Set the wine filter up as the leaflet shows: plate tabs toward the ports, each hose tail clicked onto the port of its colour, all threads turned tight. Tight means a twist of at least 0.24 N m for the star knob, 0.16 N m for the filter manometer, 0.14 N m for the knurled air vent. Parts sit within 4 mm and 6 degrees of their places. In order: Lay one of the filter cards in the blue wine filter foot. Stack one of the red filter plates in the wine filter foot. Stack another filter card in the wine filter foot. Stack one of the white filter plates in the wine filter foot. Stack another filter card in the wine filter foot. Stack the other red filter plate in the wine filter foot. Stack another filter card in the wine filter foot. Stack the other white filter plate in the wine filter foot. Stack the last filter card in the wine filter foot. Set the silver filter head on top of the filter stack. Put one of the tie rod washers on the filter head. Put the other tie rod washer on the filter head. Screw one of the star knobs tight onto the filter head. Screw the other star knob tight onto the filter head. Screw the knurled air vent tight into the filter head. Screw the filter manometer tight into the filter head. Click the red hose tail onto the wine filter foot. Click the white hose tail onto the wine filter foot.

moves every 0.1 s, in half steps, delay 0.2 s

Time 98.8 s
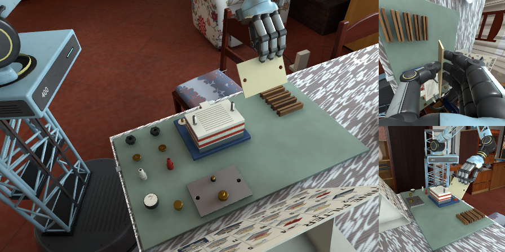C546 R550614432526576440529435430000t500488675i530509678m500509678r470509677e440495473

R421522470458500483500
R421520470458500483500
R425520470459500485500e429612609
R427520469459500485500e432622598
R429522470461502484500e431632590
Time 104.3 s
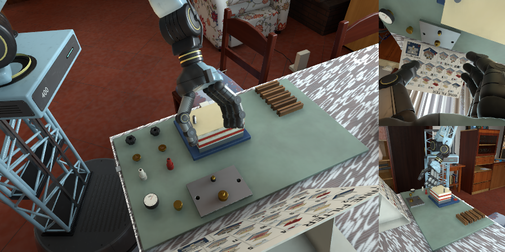C546 R504628368523579443582516555107t500434676i530564678m500564678r470564678e438477447

R499506462508470525500e505480411
R497508468509470522500e503484411
R500508469508470521500e499486409
R499508467508470521500e499488407
R499514471511468522500e501494408
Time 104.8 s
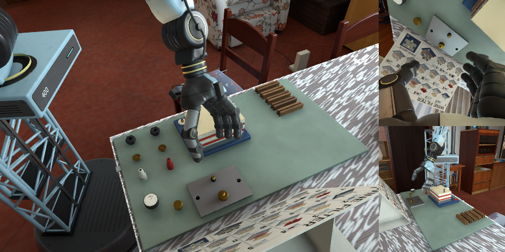C546 R504629359519587454560527575107t500434676i530564678m500564678r470564678e440472425

R499520476512464523500e504498409
R499524476511462522500e503504407
R500528478512460521500e503508407
R500534482514458520500e506514408
R501540488515454522500e508520409
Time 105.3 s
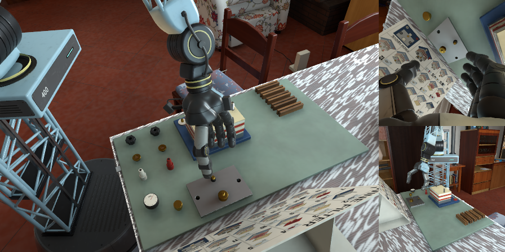C546 R504634352514593465529530591107t500434676i530564678m500564678r470564678e441471403

R500546491515452522500e511528410
R501550493516452519500e512534412
R500552496520452517500e514536415
R499548498518456513500e513536422
R502538499514464511500e507532432
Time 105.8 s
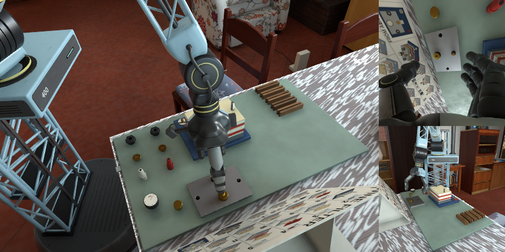C546 R504645350507598481486520597107t500434676i530564678m500564678r470564678e443477382

R500524500510476506500
hold
hold
R498500501
hold
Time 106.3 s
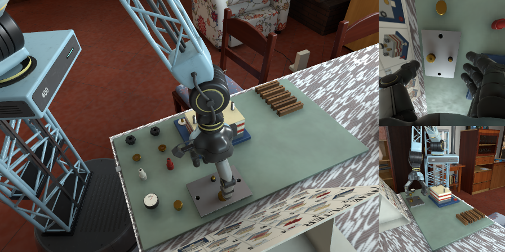C546 R504651350504600491463510592107t500434676i530564678m500564678r470564678e445483368

hold
hold
R502520499
R504542496497498499500
R506552495
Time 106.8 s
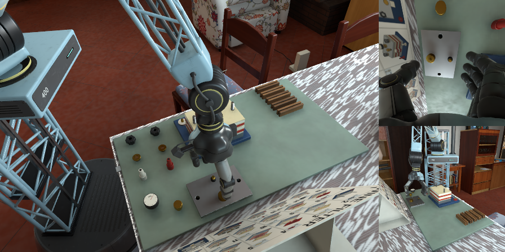C546 R504652350504600491463510592107t500434676i530564678m500564678r470564678e445483367

R504544496
R501534497
R501526497
R502516499
hold
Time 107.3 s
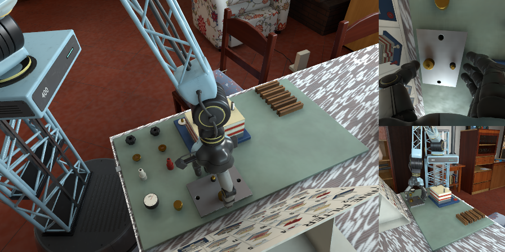C546 R505663349504599490462511592107t500434676i530564678m500564678r470564678e452491367

hold
Rt500504500i500499500m500499500r500499500
Rt500507500i500495500m500495500r500495500
Rt500510500i500492500m500492500r500491500
Rt500510500i500489500m500489500r500488500
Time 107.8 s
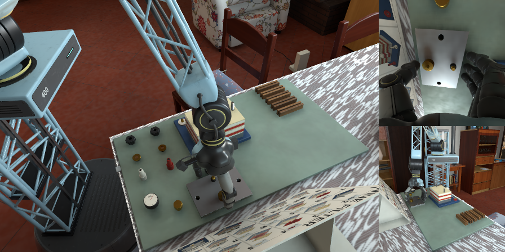C546 R505663349504599491462510592106t500435676i530565678m500564678r470564678e452492366

R499502498t500499500i500488500m500488500r500488500
Rt500495500i500501500m500501500r500500501
Rt500508500i500497500m500495500r500495500
Rt500524499i500492500m500491500r500490500
Rt500533496i500484499m500483499r500483499
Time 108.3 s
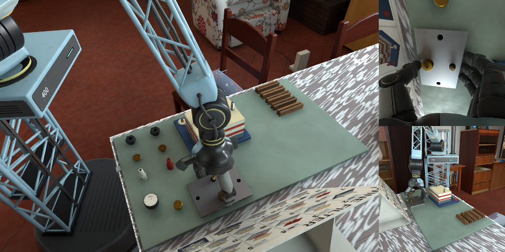C546 R505664349504599491462510592097t500438676i530558678m500558678r470557678e453492366

Rt500529496r500482499
Rt500532495i500480498m500479498r500478498
Ri500480499
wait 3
R500498500
R500492500
R500486500
R500480500
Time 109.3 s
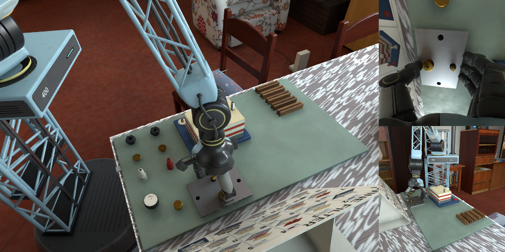C546 R505664349504599491463510592091t500442676i530556678m500556678r470556678e452492366

R500476500
R500476500
R500478500
hold
hold
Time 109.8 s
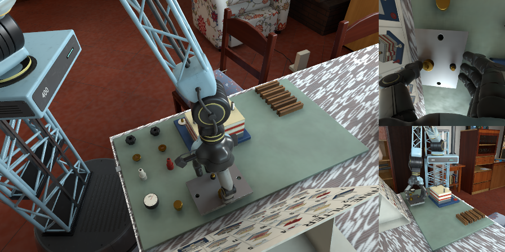C546 R505660349504599490462511592091t500442676i530556678m500556678r470556678e450489367

hold
hold
R500472504
R501446511
R504420527
R504412545
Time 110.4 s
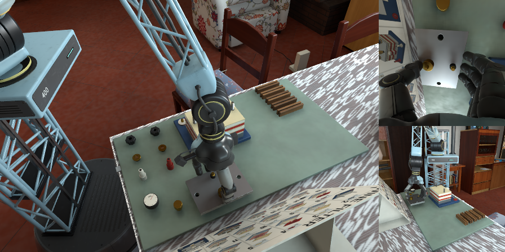C546 R505658349504599490462511592091t500442676i530556678m500556678r470556678e449488367

R509408554
R508406556
R508406556
R508406556
R507406555
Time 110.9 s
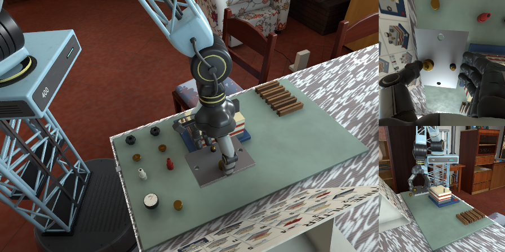C546 R507637359505599490462511592091t500442676i530556678m500556678r470556678e438474375

R507406555
R508408556
R508408556
R510408555
R509406554502500499500
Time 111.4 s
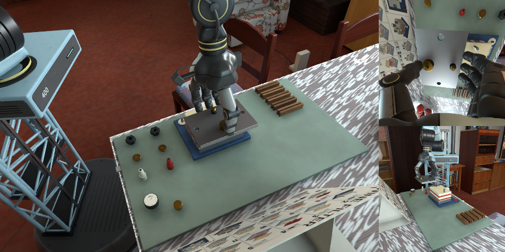C546 R508614373505599490463511592091t500442676i530556678m500556678r470556678e425463384

R509406554
R507406555
R508406556
R509410558501500502500
R510418562
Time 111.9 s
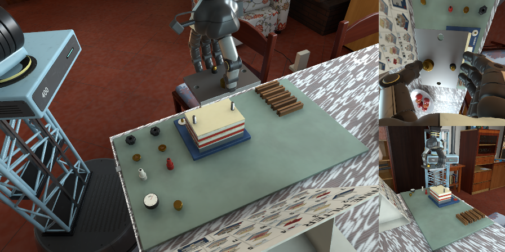C546 R510591387505599490462511592091t500442676i530556678m500556678r470556678e413455391

R510440564
R507498550
R503562530
R502600508
R501604502
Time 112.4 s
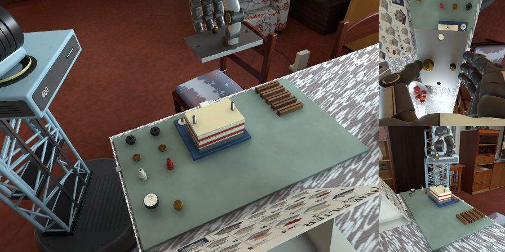C546 R512576402505599490462511592091t500442676i530556678m500556678r470556678e409453397

R498602501
R497602499
R499602498
R497594499
R498582501
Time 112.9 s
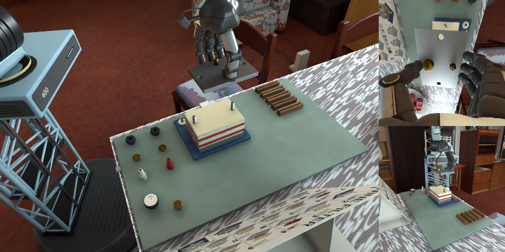C546 R513602403504599491462510592091t500442676i530556678m500556678r470556678e423460395

R497568499
R497548499
R498532501
R500514500
hold
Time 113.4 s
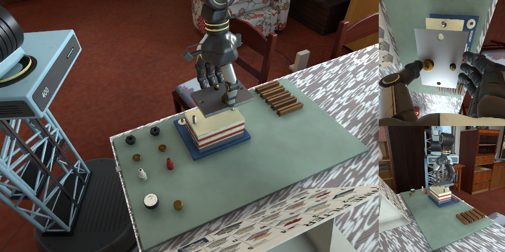C546 R512623403504600491462510592091t500442676i530556678m500556678r470556678e435468395

hold
hold
hold
R480502492
R463510485
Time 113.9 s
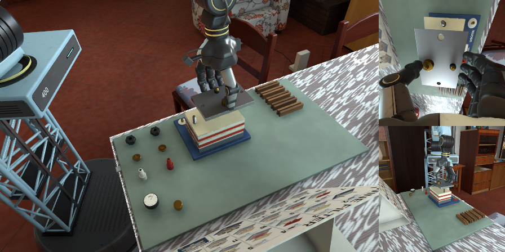C546 R512625403504599491462510592091t500442676i530556678m500556678r470556678e437469395

R461516484
R475516490
R487518497498500501500
R495520498
R497524499
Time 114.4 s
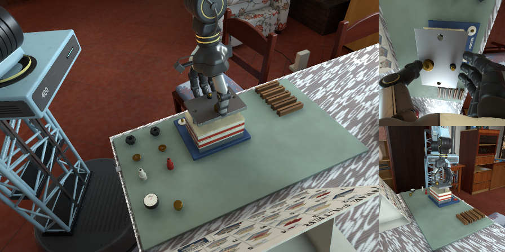C546 R506628400504599491462510592091t500442676i530556678m500556678r470556678e435468394

R499528498
R500526500
R499522503
R500512500
hold
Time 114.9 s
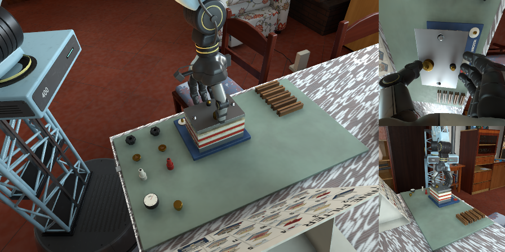C546 R506636400504599490462510592091t500442676i530556678m500556678r470556678e440471395

hold
hold
hold
R500500500500500500500t500516499i500491500m500490500r500489500
Rt500501500i500500501m500500501r500500501
Rt500499500i500501500m500501500r500501500
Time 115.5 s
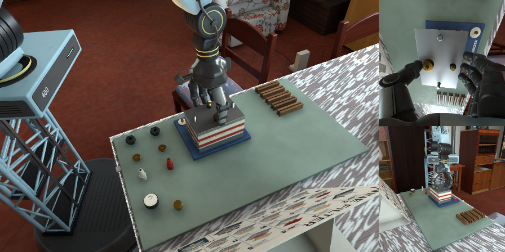C546 R506637400504599491462510592091t500442676i530556678m500556678r470556678e442472395

R498500501500498500500
Rt500499500i500501500m500501500r500501500
Ri500501500m500501500r500501500
R500500500t500496500i500505500m500505500r500505500
R500496500500498500500t500492500i500507500m500507500r500507500
R500478500500500500500t500492500i500506500m500506500r500506500
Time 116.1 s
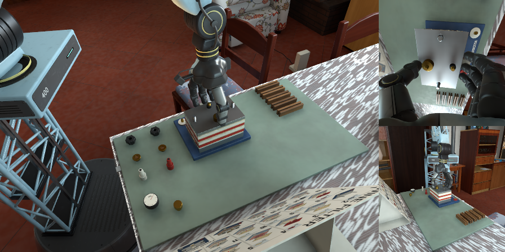C546 R506638400504600491462510592097t500439676i530559678m500559678r470559678e442472395

R500456500500502500500t500496500i500503500
R498440501500504500500
R498438501
R499450498e468476507
R500466500e479484508
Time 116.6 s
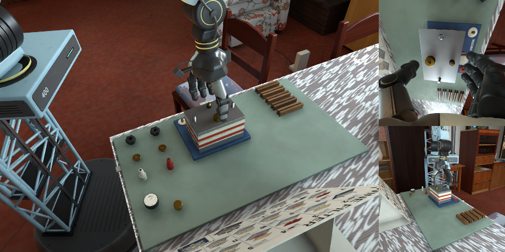C546 R506630400504599491462510592109t500433676i530565678m500565678r470565678e437469394

R501482502e491492504
Re497498499
hold
hold
R500500500
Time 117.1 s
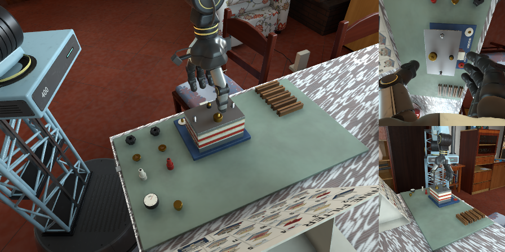C546 R505622400504600491463510592109t500433676i530565678m500565678r470565678e431465395

B496500500
B484500500
B467500500
B455500500
B453500501
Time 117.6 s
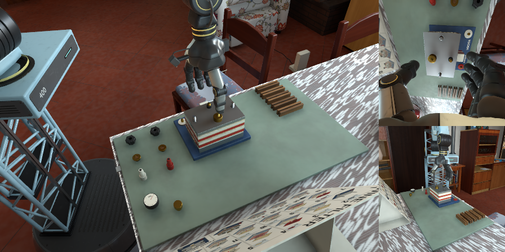C546 R502623400503600491463510592109t500433676i530565678m500565678r470565678e429465395

B460500501
B475500501
hold
hold
hold
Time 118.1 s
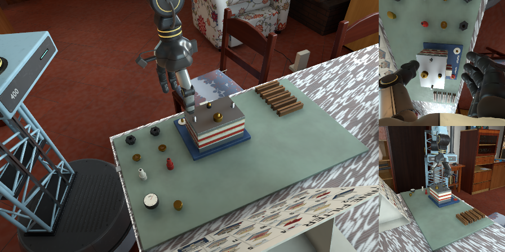C546 R483622401504599491463510592109t500433676i530565678m500565678r470565678e409465396

hold
hold
hold
Ri500501500
Rt500496501i500510500m500504501r500510500
